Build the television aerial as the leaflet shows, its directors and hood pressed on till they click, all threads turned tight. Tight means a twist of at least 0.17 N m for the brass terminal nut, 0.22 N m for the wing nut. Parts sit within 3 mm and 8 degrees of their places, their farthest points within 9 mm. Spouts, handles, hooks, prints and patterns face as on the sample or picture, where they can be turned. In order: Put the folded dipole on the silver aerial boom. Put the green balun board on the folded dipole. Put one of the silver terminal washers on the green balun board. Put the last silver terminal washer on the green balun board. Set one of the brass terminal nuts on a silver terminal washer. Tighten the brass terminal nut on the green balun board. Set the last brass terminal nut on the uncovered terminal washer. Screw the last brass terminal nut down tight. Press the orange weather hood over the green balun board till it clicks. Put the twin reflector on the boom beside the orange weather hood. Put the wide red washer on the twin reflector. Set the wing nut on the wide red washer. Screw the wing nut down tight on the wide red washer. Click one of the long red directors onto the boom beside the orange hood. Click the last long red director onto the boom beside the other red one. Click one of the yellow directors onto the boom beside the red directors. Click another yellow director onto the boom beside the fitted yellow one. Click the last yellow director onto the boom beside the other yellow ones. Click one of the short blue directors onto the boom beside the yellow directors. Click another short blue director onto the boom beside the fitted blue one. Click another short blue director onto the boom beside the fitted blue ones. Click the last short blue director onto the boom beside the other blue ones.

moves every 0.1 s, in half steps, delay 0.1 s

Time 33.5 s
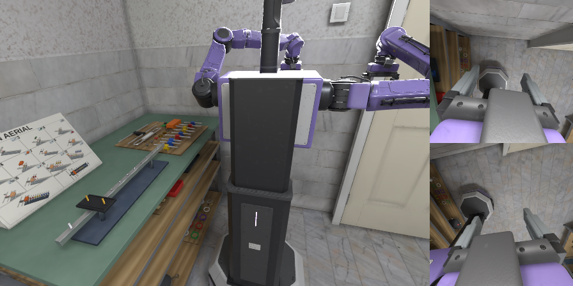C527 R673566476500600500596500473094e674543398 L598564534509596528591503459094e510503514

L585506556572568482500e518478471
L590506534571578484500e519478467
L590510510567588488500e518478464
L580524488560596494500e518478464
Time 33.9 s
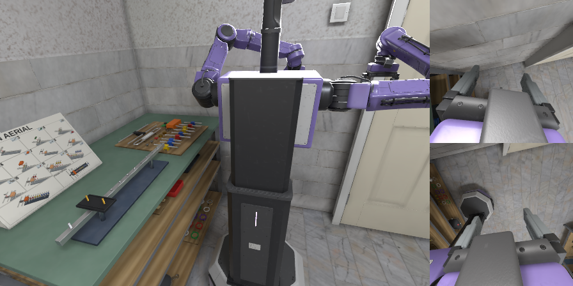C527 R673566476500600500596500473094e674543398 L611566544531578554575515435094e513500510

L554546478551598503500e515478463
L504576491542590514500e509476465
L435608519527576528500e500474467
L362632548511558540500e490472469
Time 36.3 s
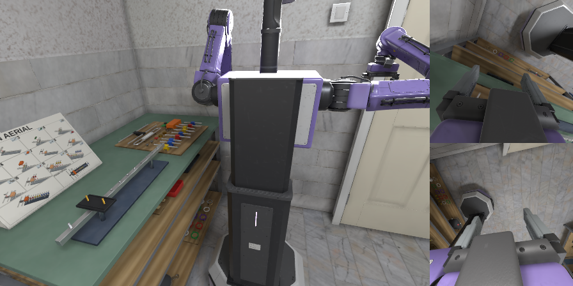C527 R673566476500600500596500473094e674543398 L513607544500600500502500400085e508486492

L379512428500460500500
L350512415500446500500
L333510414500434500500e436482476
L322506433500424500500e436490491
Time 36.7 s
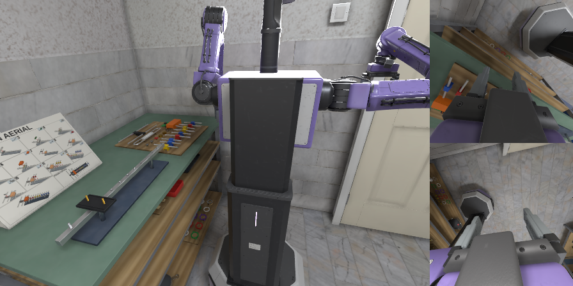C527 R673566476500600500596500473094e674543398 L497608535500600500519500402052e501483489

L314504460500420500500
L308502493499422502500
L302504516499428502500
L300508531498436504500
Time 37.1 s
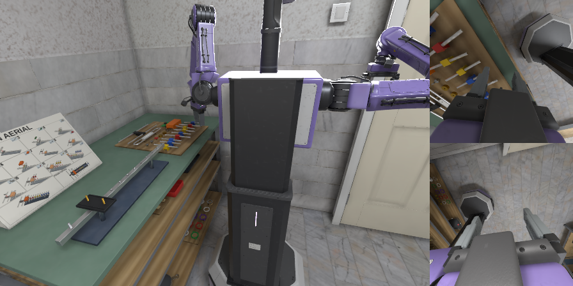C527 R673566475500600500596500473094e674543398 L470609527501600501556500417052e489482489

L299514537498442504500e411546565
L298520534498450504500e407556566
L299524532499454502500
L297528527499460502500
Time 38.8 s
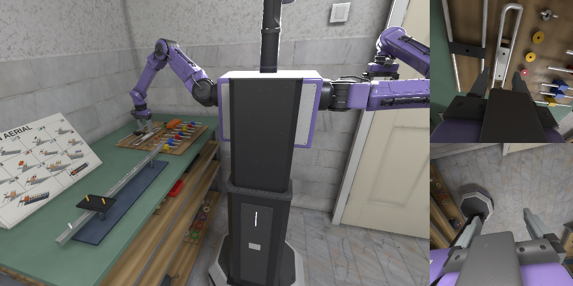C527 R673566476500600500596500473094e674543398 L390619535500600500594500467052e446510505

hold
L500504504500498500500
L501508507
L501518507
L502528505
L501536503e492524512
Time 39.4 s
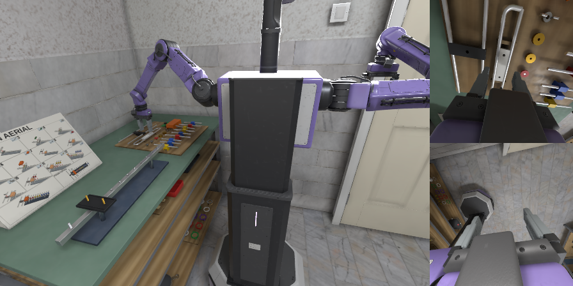C527 R673566476500600500596500473094e674543398 L390620536500600500595500467052e446511505

L500540500e492526514
L500538500
L500534500
L500524500
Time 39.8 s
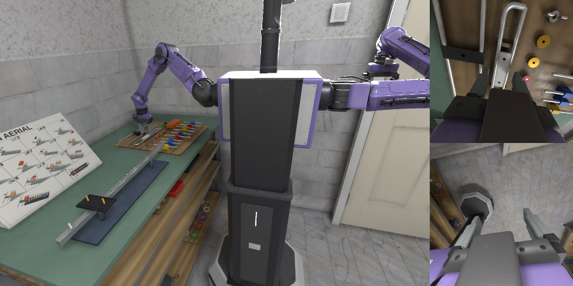C527 R673566476500600500596500473094e674543398 L390626536500600500595500467052e445514507

L500516500
hold
hold
hold
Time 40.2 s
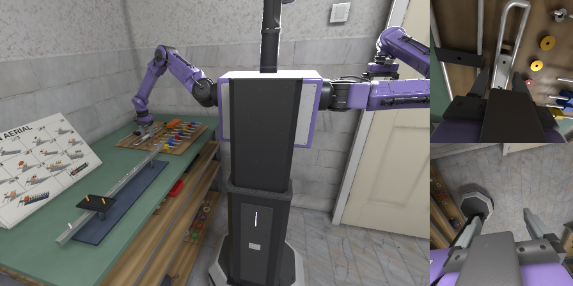C527 R673566476500600500596500473094e674543398 L390629536500600500595500467052e444516508

L500500500500500500460
L500500500500500500460
L500500500500500500460
L500500500500500500490
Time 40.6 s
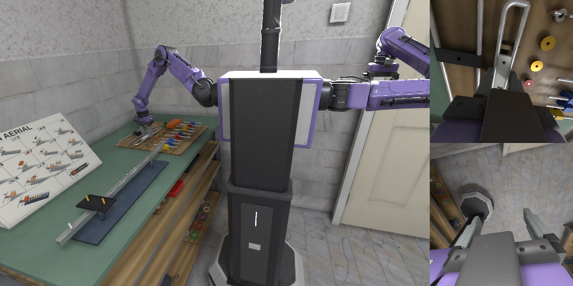C527 R673566476500600500596500473094e674543398 L390629536500600500595500467036e444516508

L500500500500500500490
L500500500500500500490
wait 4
L500482496
L500464485
L502448451500496500500
L505442410500490500500
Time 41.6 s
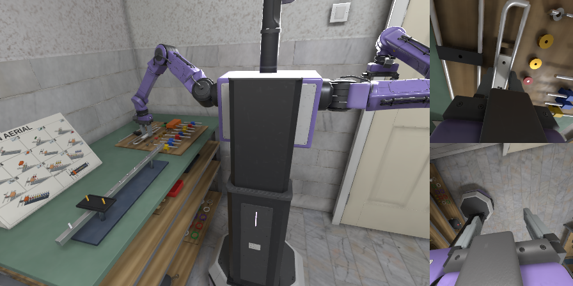C527 R672566476500600500596500473094e674543398 L390627535500600500595500467036e445515507

L508442365500480500500
L510444336498468499500e529430454
L512450317499458497500e540444474
L513454311499450497500e541460492
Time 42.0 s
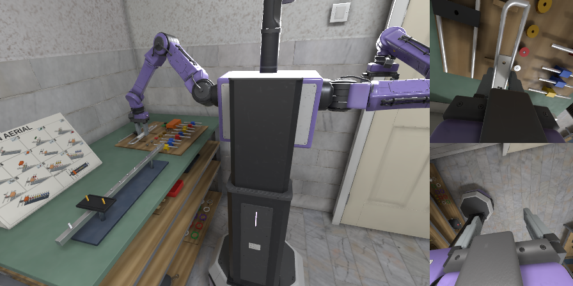C527 R673566476500600500596500473094e674543398 L391618516500600500597500478036e447504500

L512456308498444499500e533474500
L513458306500440500500e520486500
L511462305500436500500e503494497
L512464303500432500500e487508499
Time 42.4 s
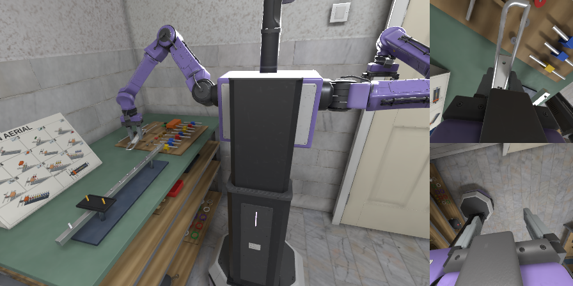C527 R673566476500600500596500473094e674543398 L394611486501600500600499507036e453499498

L511466305498430499500e471516491
L511470305497430501500e456530491
L513472306498430499500e439548490
L512474303497428501500e422566487
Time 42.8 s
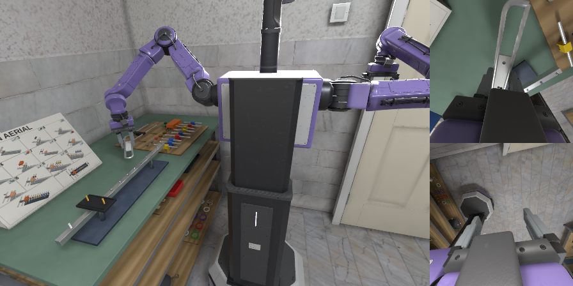C527 R673566476500600500596500473094e674543398 L396606457501600501590499543036e450500497

L512476303498430499500e408590481
L512480303497432501500e396616468
L512482303497434501500e389642450
L510484303497436501500e389670426
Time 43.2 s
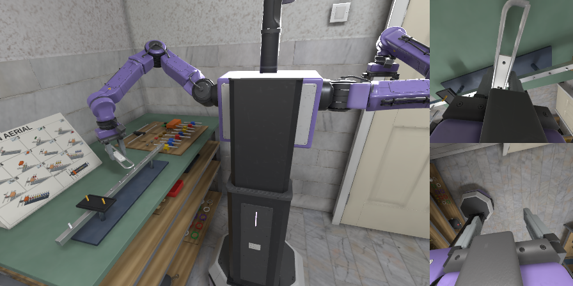C527 R673566476500600500596500473094e674543398 L398603426501600501568499573036e436512494

L508490311497442501500e400698405
L509496320497450501500e422720377
L510504331498458499500e451702360
L512508337498464499500e478654343
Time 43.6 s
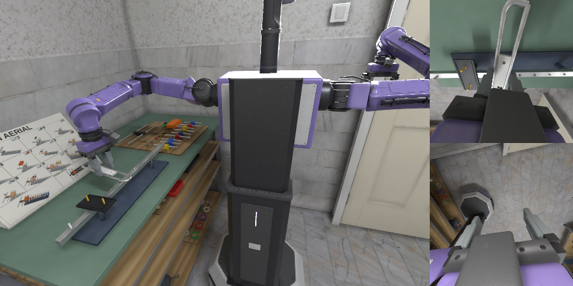C527 R673566476500600500596500473094e674543398 L399601398500600500542499591036e420540481

L513510359499470502500e495592355
L513510388501476503500e503544385
L508508429e504514427
L503506464
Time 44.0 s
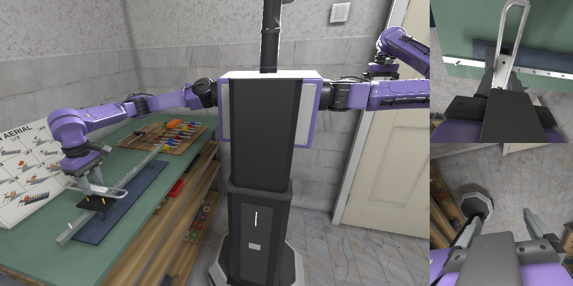C527 R673566475500600500596500473094e674543398 L401603377501600500528499596036e418560459

hold
hold
hold
hold
hold
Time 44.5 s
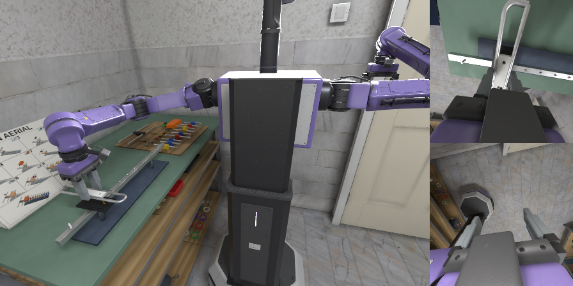C527 R673566476500600500596500473094e674543398 L401604374500600500526500597036e418560455

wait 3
L501504503499498502500
L503508503
L502512505
L501514503e499492508
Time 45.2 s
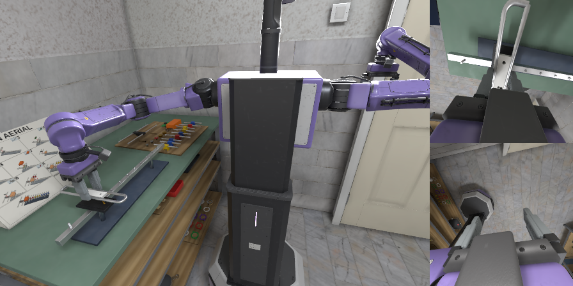C527 R673566476500600500596500473094e674543398 L401604374500600500525500597036e418560455

L499514502
L500514500
L500514500
L500514500e499496502
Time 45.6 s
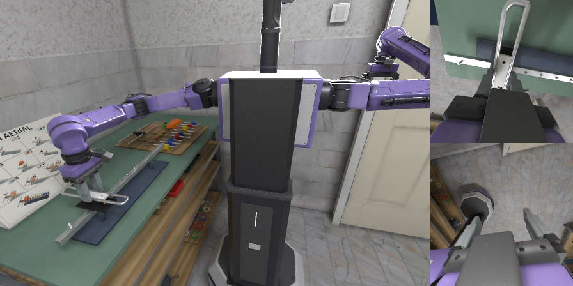C527 R673566476500600500596500473094e674543398 L401606374500600500525500597036e418560456

L500514500e499492506
L500514500
L500514500
L500514500
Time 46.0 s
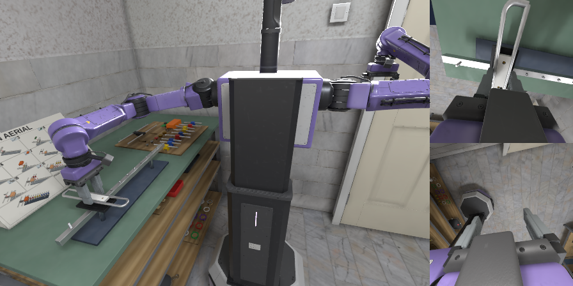C527 R673566476500600500596500473094e674543398 L401609374500600500525500597036e418559456

L500514500
L500514500
L500514500
L500512500
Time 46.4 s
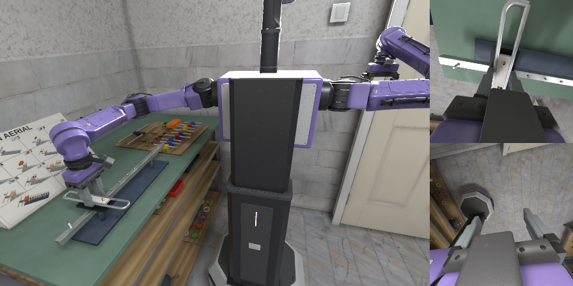C527 R673566476500600500596500473094e674543398 L401611374500600500525500597036e418559456

hold
L500500500
hold
hold
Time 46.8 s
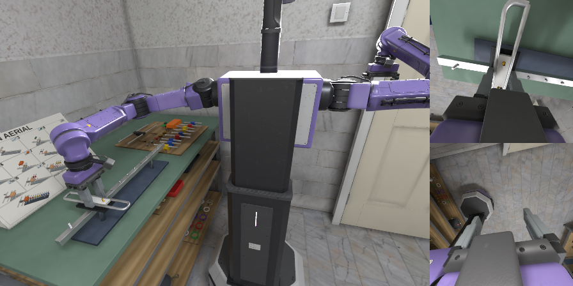C527 R673566476500600500596500473094e674543398 L401612374500600500525500597036e418559456

hold
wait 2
L500500500500500500512
hold
hold
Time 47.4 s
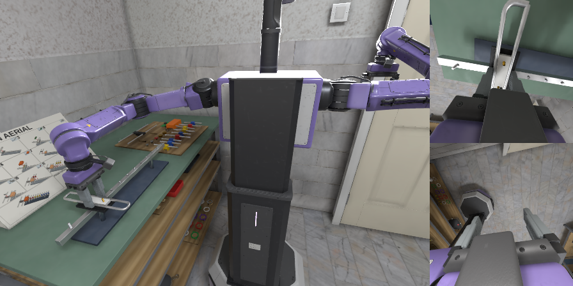C527 R673566476500600500596500473094e674543398 L401612374500600500525500597048e418559456

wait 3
L503484503
L508466512500500500483
L518452543
L527450582
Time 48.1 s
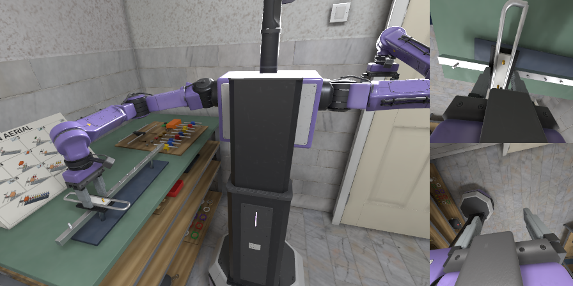C527 R673566476500600500596500473094e674543398 L401610375500600500525500597046e418559457

L534458625
L535470656
L532482677501502498500
L531490685e563402671
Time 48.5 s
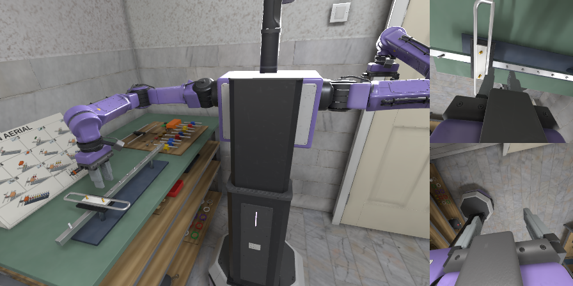C527 R673566476500600500596500473094e674543398 L405603390499600500525501597031e418551473

L527496688e585408668
L526500687501502498500e604418659
L523504688e622432649
L523508688501504498500e634446635
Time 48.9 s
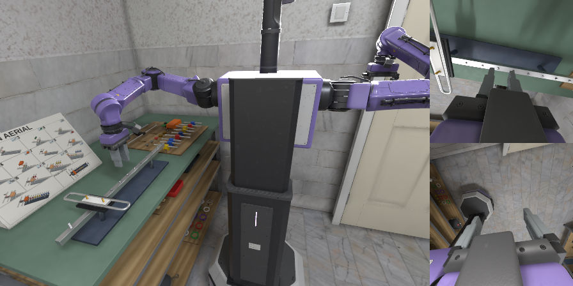C527 R673566476500600500596500473094e674543398 L409602418499600500526501597031e429537499

L520510689e647456621
L518512688e655466605
L517514687501502498500e660472587
L515514686501502498500e658478569
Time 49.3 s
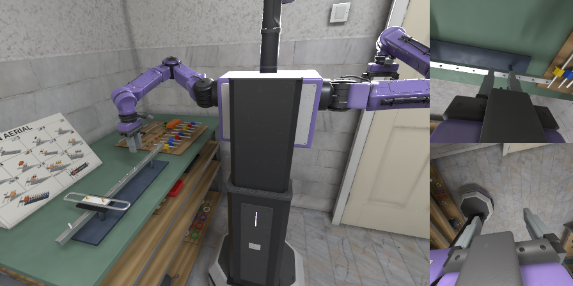C527 R673566476500600500596500473094e674543398 L412603447499600499527501596031e450529520

L514516688e652484551
L512518687501504498500e640486535
L510518688e626490522
L507520689e609490512
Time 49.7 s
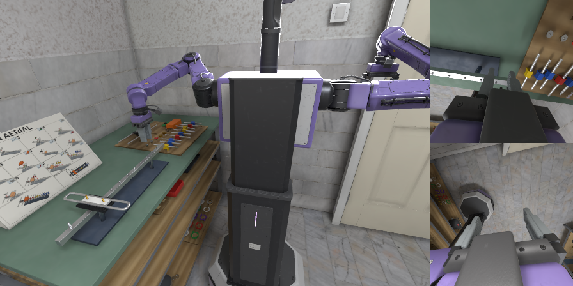C527 R673566476500600500596500473094e674543398 L413605475500600499528501596031e474527529

L505520689502502501500e592496506
L504522690502502501500e571502503
L502522690e551508503
L502524692503504499500e533514504
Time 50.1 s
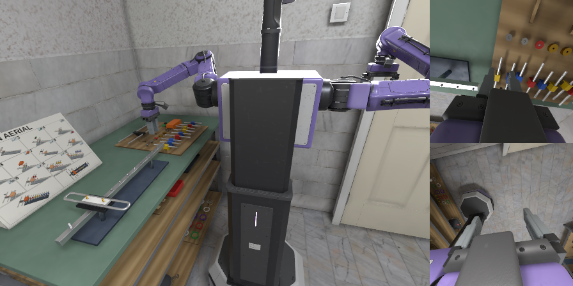C527 R673566476500600500596500473094e674543398 L414609504500600499530501596031e489526531

L499524693e517520506
L497526692e499526508
L493526690e482532510
L491528691502502501500e466538511
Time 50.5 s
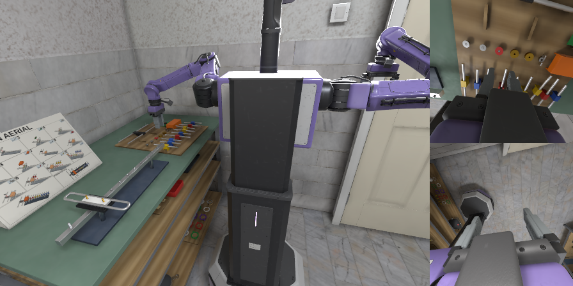C527 R673566476500600500596500473094e674543398 L414612532500600499531501595031e493529532

L485530689e449544510
L481530684502502501500e431552508
L478530672e417558504
L475526653e407560498
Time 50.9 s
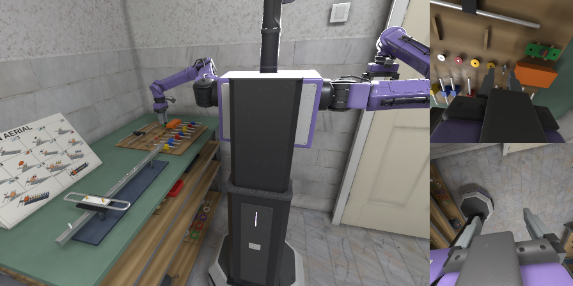C527 R673566476500600500596500473094e674543398 L412617561500600499532501595031e486535534

L476522621e414556492
L478516587
L485508553
hold
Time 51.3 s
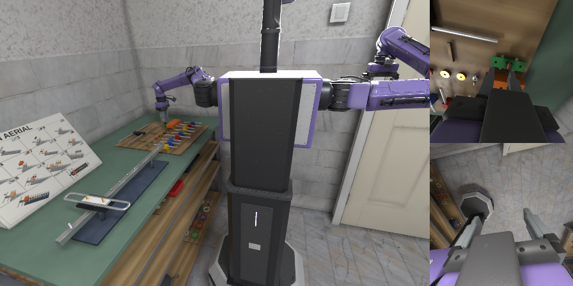C527 R672566476500600500596500473094e674543398 L408621581500600498532501595031e473544533

hold
hold
hold
hold
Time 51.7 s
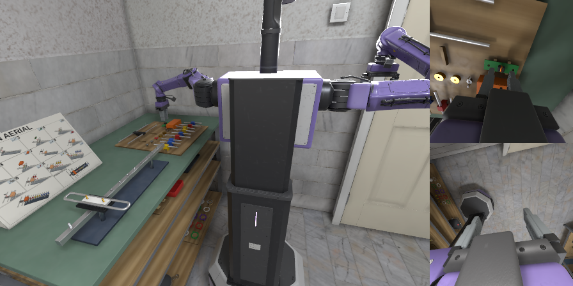C527 R673566476500600500596500473094e674543398 L407621585500600500532500595031e469546532

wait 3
L500510500500502500500
L498520499
L498530499
L498534499502502501500
L500532500
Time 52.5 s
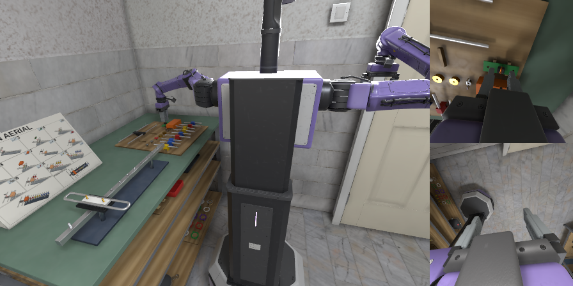C527 R673566476500600500596500473094e674543398 L407623585500600500533500594031e469548532

L500526500
L500518500500500500500
L500512500
hold
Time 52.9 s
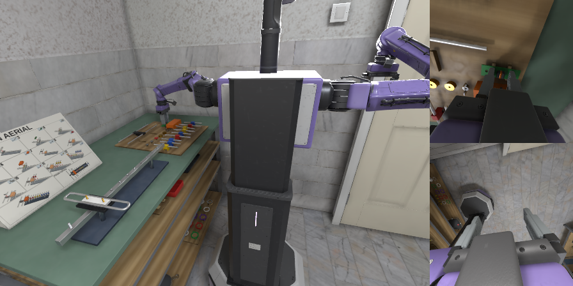C527 R673566476500600500596500473094e674543398 L407628585500600500534500594031e469550532

hold
hold
L500500500500500500469
hold
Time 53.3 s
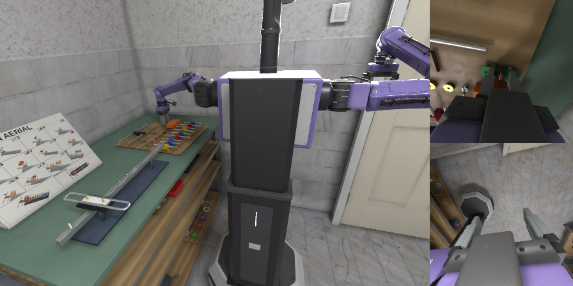C527 R673566476500600500596500473094e674543398 L407629585500600500534500594031e468550532

hold
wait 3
L499482497
L499466488
L498446460500498500500e538450508
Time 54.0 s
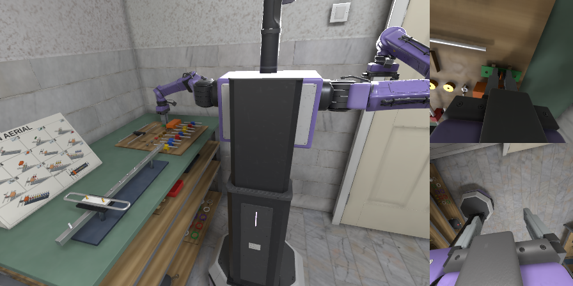C527 R673566476500600500596500473094e674543398 L407628585500600500534500594017e468550532

L500438423500494500500e557434510
L498436383500488500500e571426508
L497440350500480500500e574426502
L494448328498472499500e561434497
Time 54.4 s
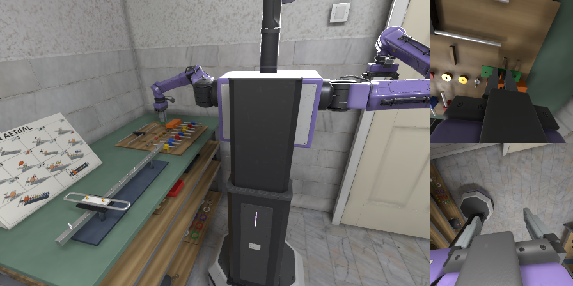C527 R673566476500600500596500473094e674543398 L407620576500600501531499595017e475541533

L494454318498466499500e547440493
L493460315498462499500e531448490
L496464314498460499500e518454489
L495468311498458499500e505462489
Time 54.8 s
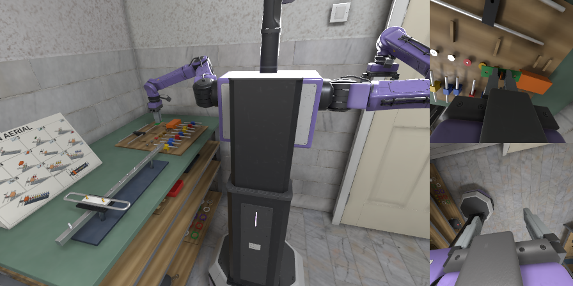C527 R673566476500600500596500473094e674543398 L406612550500600501516499599017e484531533

L495472311498456499500e492468490
L495476311498452499500e476474489
L495478311498450499500e464478488
L495480311498450499500e448486488
